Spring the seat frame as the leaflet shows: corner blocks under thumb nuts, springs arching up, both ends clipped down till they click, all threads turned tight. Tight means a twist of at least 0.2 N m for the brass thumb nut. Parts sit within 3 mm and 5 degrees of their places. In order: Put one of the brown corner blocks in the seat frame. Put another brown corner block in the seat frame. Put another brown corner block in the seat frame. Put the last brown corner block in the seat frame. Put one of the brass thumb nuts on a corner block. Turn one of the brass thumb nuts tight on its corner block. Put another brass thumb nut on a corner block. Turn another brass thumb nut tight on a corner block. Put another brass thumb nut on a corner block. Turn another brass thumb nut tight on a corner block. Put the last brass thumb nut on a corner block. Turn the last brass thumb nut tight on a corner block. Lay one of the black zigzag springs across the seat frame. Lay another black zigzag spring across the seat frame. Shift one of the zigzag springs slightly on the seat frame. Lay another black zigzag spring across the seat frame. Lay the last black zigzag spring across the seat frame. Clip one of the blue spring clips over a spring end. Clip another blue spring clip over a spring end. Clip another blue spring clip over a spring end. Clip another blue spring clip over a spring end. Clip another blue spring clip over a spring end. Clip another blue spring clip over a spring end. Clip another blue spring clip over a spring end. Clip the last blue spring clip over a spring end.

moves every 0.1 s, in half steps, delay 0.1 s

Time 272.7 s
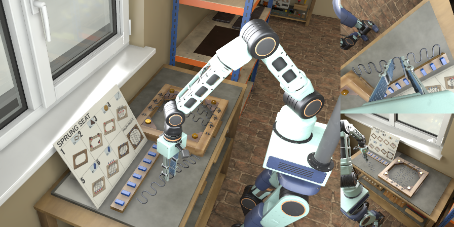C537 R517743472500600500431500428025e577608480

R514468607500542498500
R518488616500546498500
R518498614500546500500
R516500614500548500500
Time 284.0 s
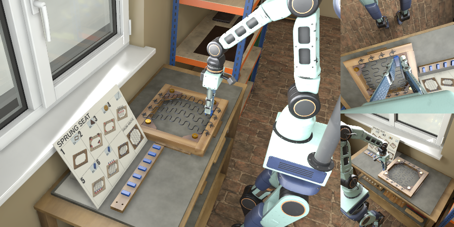C537 R558720542500600499462499408015e611589508

R506602510e416536528
R501594502
R500570500
R499542498
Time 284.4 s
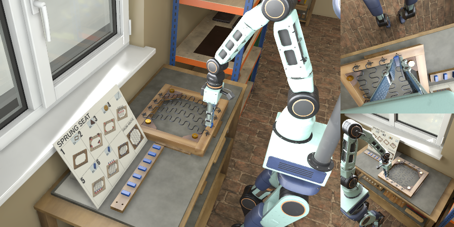C537 R561742545501600499461500408015e594596516

R499518498
hold
R500500500
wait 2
R500504500
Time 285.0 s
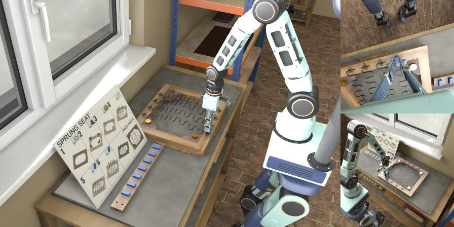C537 R561748545500600500462500408015e590599518

R500510500500498500500
R500512502
R501510502
R500510500
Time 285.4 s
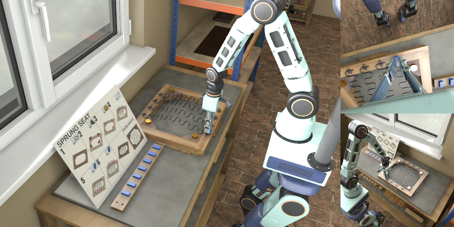C537 R561749545500600500462500407015e589600519

R500512500
R500512500
R500512500
R500512500
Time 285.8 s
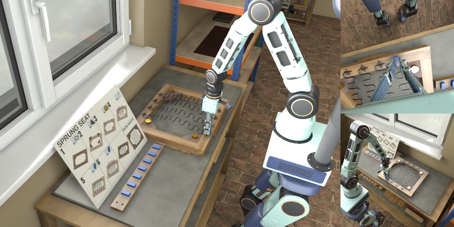C537 R561752545500600499462500407015e587601521

R500518500
R500522500500500500500
R500500500
hold
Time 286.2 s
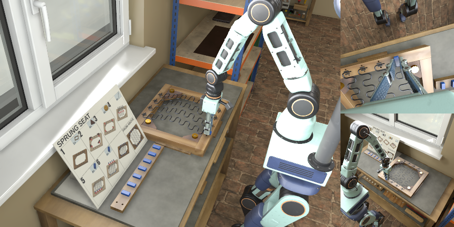C537 R561752545500600500462500407015e586601521

hold
hold
hold
hold
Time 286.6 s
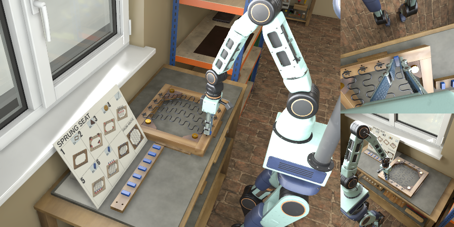C537 R561752545500600500462500407015e587601521

R500500500500500500510
R500500500500500500509
hold
hold
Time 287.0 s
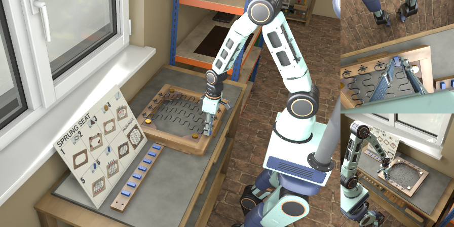C537 R561752545500600500462500407024e587601521

hold
hold
R500488500
R497476497500500500505
R480468481
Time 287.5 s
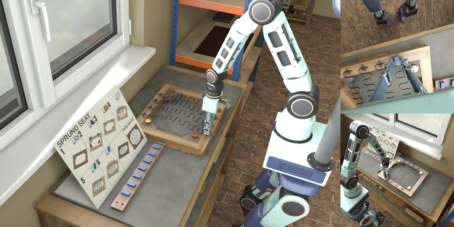C537 R560750545500600500462500407024e588601520

R460468461
R444480446
R432494435
R427500430
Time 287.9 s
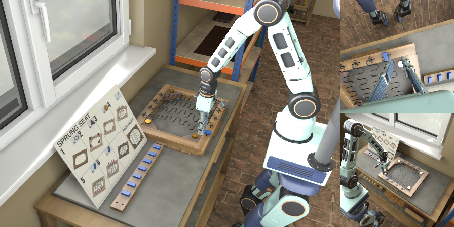C537 R551745536500600500462500407029e589598512

R426500427
R424500427
R425502429
R425500429
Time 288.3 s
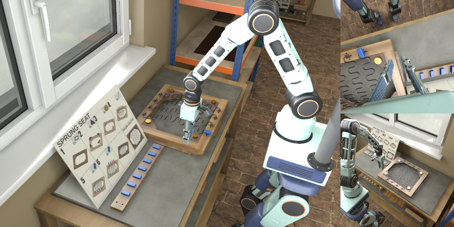C537 R534745520501600500462500407029e582602503

R425500429
R426500427
R426500427
R425500429
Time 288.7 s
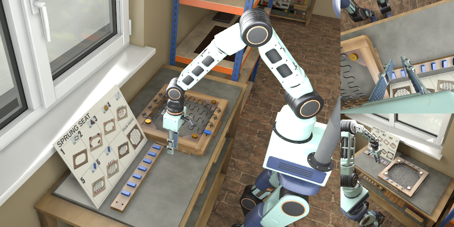C537 R518745504501600500462500407029e575607494

R425500429500502502500
R427500430e472538458
R425498429
R425500429
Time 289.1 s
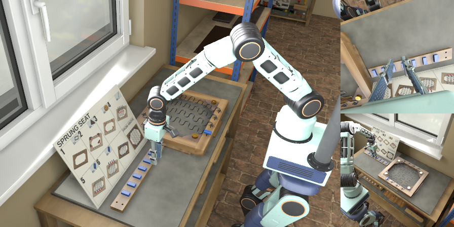C537 R502745488501600500461501408029e568615485

R425502429
R428506428
R432512427
R442522429
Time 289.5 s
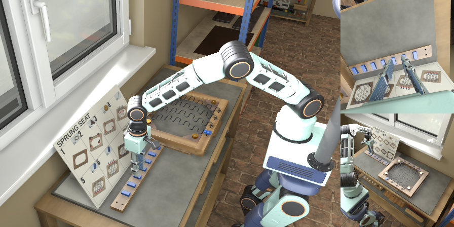C537 R484746470501600500461501408029e559631476

R452530438
R468528457
R484522475
R495512488
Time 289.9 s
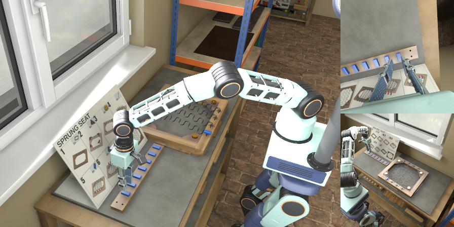C537 R477751461501600500461501408029e555642472

hold
hold
hold
R500508500
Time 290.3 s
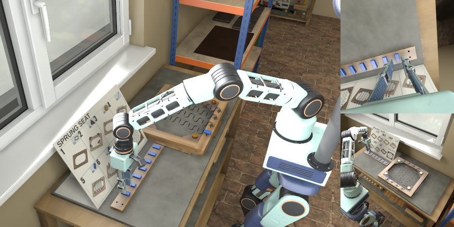C537 R476752460500600500461500408029e554643472

R500518500
R500526500500498500500
R500526500
R500522500
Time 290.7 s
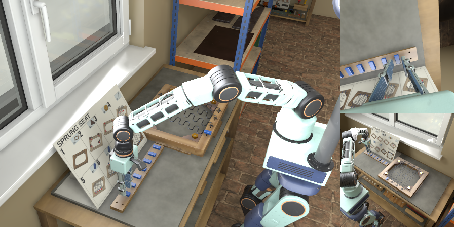C537 R476757460500600500462500407029e554645472

R500516500
R500510500
hold
hold
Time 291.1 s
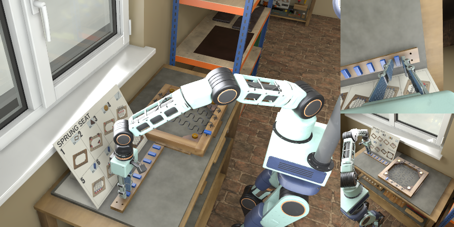C537 R476760460500600500462500407029e553647472

R500500500500500500479
hold
hold
hold
R500500500
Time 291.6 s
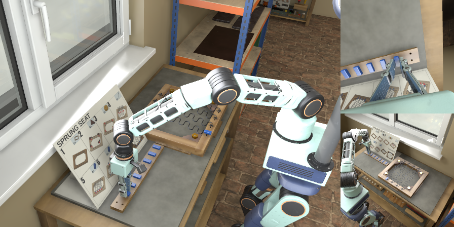C537 R476760460500600500462500407016e553647472

hold
hold
hold
R500486500
R504468501
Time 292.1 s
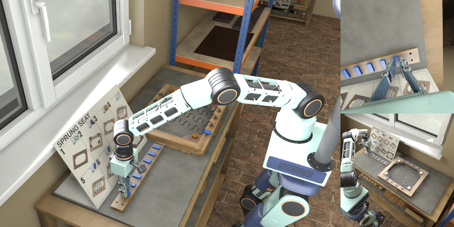C537 R476759460500600500462500407015e553646472

R521448505
R542438513
R561436528
R574444544
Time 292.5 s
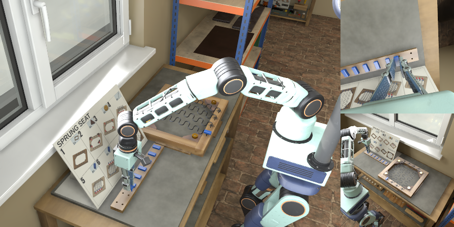C537 R481749461499600500462499407015e558636472

R577460561
R576478575e542434529
R574492583e535446532
R571498586e532456537
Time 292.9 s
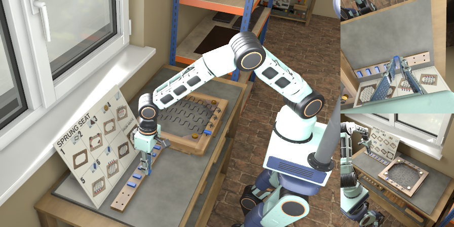C537 R499740476499600500462499407015e570614479

R570502588e529460540
R570502588e528464542
R569502586e528468542
R571502586e528472542
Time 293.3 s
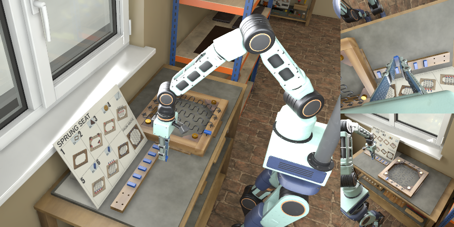C537 R513740493499600500462499407015e575608487

R569500586e526474542
R569500586e526476542
R571500586e526478544
R569500584e526482544
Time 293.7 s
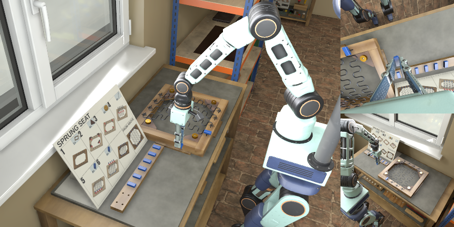C537 R528740512499600500462500407015e582602497

R569502586e524486543
R569502586e525488541
R569500586e525490541
R570500588e524492543
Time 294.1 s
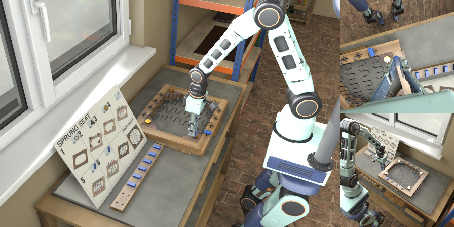C537 R545741533500600500462500407015e589597509

R569502586e522494545
R568506583e517498546
R563516578e509506548
R555528568e500514549
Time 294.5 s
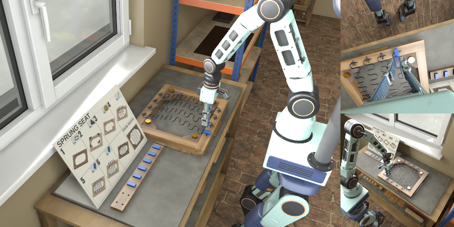C537 R559741550500600499462499407015e593597517

R533534541e490518539
R514530518e485516525
R503518505e489510510
Re496502501
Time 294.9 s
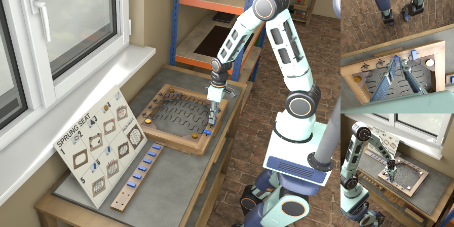C537 R567748560500600500462500407015e592600526

hold
hold
hold
R500504500498502500500
R500510500
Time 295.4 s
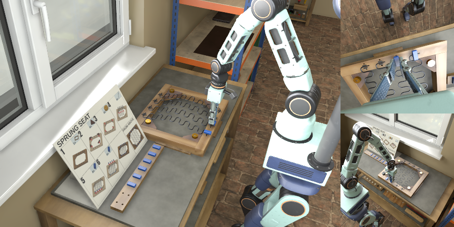C537 R567748560500600500462500407015e591600526

R500512500
R500510500
R500510500
R500514498
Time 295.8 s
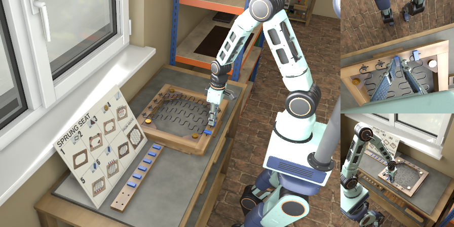C537 R567750560500600499461499408015e590601528

R500512498
R500512498
R500514498
R500518498
